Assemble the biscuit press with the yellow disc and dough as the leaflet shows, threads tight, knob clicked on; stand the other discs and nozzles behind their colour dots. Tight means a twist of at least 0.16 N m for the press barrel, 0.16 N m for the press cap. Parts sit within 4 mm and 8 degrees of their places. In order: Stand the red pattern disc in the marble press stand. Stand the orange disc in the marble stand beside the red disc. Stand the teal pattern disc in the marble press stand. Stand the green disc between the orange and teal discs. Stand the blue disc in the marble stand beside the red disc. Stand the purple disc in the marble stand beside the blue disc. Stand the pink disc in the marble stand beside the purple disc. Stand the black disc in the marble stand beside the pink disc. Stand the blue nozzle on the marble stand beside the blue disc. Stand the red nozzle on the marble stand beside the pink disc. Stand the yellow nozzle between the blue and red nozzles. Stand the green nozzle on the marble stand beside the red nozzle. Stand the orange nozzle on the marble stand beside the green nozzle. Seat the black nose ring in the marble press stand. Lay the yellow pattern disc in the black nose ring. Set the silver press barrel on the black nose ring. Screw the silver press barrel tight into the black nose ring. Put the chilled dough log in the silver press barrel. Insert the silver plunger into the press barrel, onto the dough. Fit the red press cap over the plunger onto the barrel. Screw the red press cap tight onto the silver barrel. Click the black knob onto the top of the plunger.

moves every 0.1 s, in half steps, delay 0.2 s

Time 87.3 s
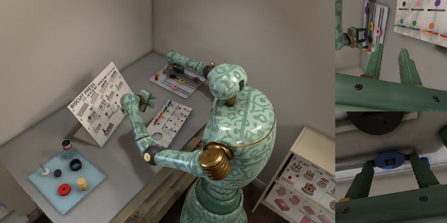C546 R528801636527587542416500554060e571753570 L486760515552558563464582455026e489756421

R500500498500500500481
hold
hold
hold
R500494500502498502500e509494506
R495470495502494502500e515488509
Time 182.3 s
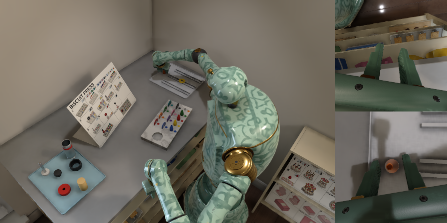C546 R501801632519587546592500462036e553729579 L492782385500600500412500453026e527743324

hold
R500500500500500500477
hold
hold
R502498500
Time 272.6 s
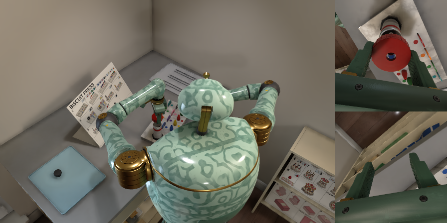C546 R553782481500600500409500459058e622704477 L491761482499600500471500596056e440713432

L500504498
hold
hold
L500500500500498500500
L500502500501498496500
L500510498505498485500
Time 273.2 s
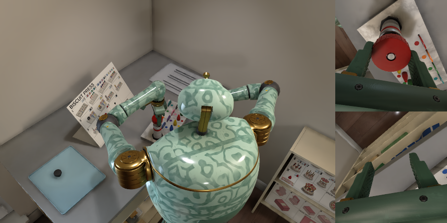C546 R553782481500600500409500458058e622704477 L491764482499600500471500596056e440716432

L498516498510498471500
L494522497511498463500
L492522498511498465500e469562449
L494522499506498479500
L498518498502498492500
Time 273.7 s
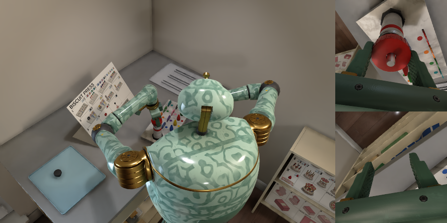C546 R553782481500600500409500458058e622704477 L490768482519598506469500595056e434723425

L504510501
L508502502
L510500502
L508500502500500502500
L506502501497502514500
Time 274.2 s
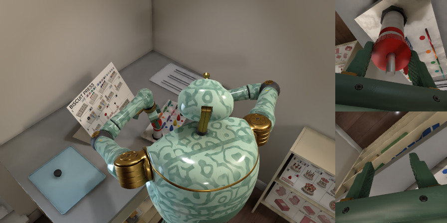C546 R553782481500600500409500459058e622704477 L491771482526596508468501595056e433730421

L504504501493502525500
L502506500492502529500
L498506500493502525500
L496506497494502519500
L496506497495500515500
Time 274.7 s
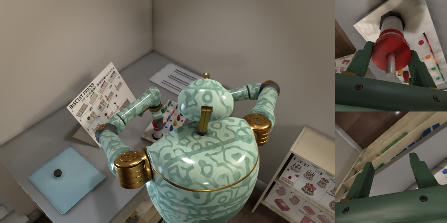C546 R553782481500600500409500458058e622704477 L492772483509600503469500595056e438725426

L498504498498500510500
hold
hold
hold
L498500500
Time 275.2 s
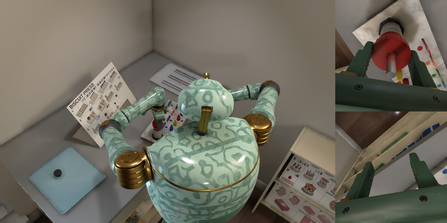C546 R553782481500600500409500458058e622704477 L491773482500600500470500595056e441723430

L498500500500500502500
L498502500
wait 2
L498502500500524502500
L498502500500550502500
L498502500500578500500
L498502500502598500500
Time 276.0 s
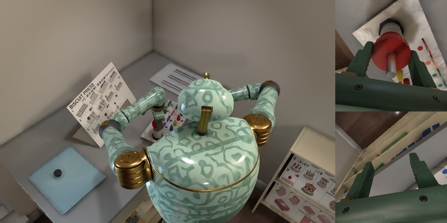C546 R553782481500600500409500459058e622704477 L491773482500600500476500597056e441723430

L500502500502608502500e509522494
L500502500502610502500
L500502502502610500500
L500502502502612500500
L500502502502610500500
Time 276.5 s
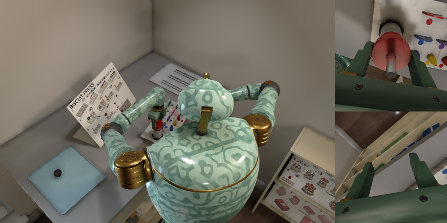C546 R553782481500600500409500458058e622704477 L491774482500600500557500582056e443727429

L500502500502610500500e510520492
L500502500502612500500
L500502500502610500500
L500502502502610500500
L500502502502610500500
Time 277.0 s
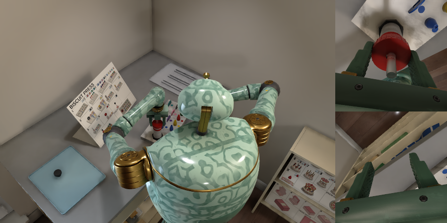C546 R553782481500600500409500459058e622704477 L491774482500600500600500496056e445731427

L500502502502610500500e512520492
L500502500502604500500
L500500500502568500500
hold
L500500502
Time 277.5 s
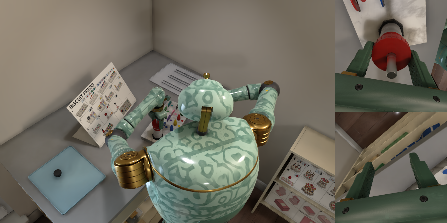C546 R553782481500600500409500458058e622704477 L491774482500600500560500420056e447734426

hold
L500500502502496500513
L500500502502474500500
L500500500500446500500
L500498498500416500500e493492503
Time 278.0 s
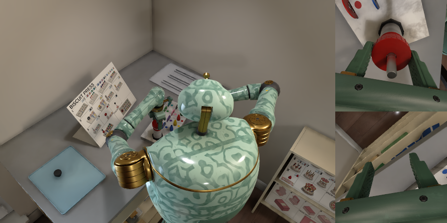C546 R553782481500600500409500458058e622704477 L491774482501600500543500410057e448734426

L500498498500396500500
L500498498500386500500
L500498500500386500500
L500498498500384500500e495486505
L500498498500384500500
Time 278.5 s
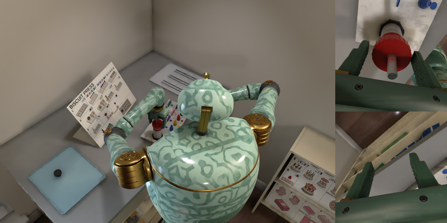C546 R553782481500600500409500458058e622704477 L491774482500600500590500456069e446731427

L500498498500384500500
L500500500498384500500
L500498500498384498500
L500500498500386498500e493488505
L500498498500386500500
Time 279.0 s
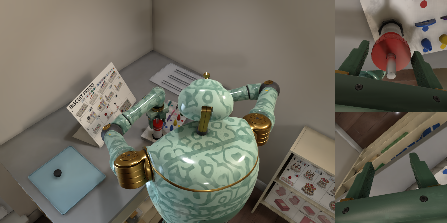C546 R553782481500600500409500458058e622704477 L491774482499600500582501557069e443727428

L500500498500384500500
L500498500500382500500
L500500500498384500500e495488503
L500498500498386500500
L500500498500386500500
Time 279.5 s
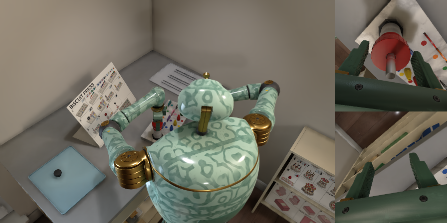C546 R553782481500600500409500458058e622704477 L491774482500600500480500598069e441722430

L500498498500386500500
L500498498500392498500
L500498500500432498500
L500500500500472500500
L500500498
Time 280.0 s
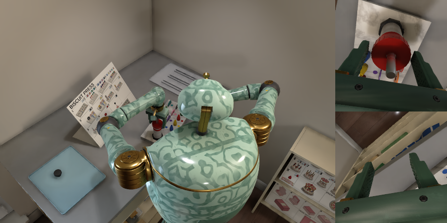C546 R553782481500600500409500458058e622704477 L491774482500600500406500534069e440718431

hold
L500498500500506500478
L500500500500524500500
L502500498500548500500
L502500498500574500500e505520495
